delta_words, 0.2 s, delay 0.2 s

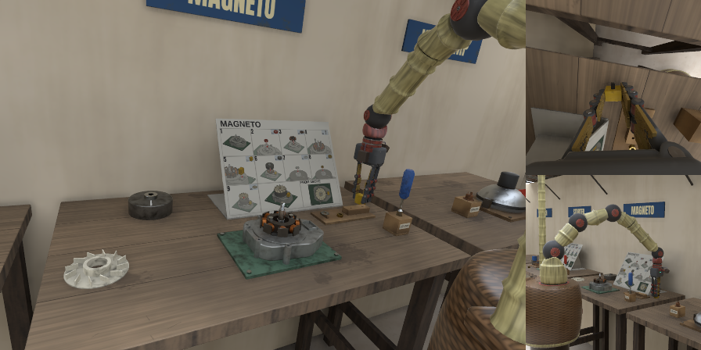R 384 371 1053, 0 100 0, 62 0 -78, 31. Base. Camera 405, 3 30 95, 100 -10 0

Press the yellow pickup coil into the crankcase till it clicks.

R left 26 up 56 near 35 cw 26 close 12 B500500500
